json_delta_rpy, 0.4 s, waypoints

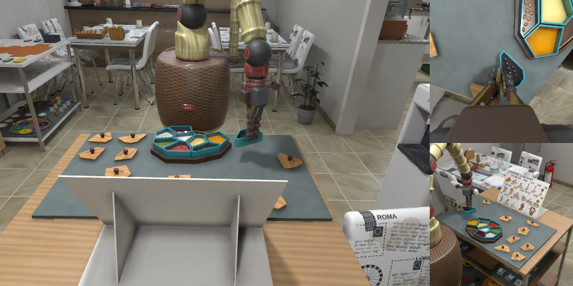R 537 271 109, 1 1 -100, -85 -52 -1, 3. Base. Camera 1496 195 599, -87 -4 -48, -7 100 3

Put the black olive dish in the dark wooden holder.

{"arm": {"position": {"x": -42.9, "y": -53.8, "z": 6.9}, "rotation": {"roll": -0.3, "pitch": 1.0, "yaw": 42.3}, "grip": 0.00}, "base": {"forward": 0.2, "left": 0.0, "turn_left": 0.0}}
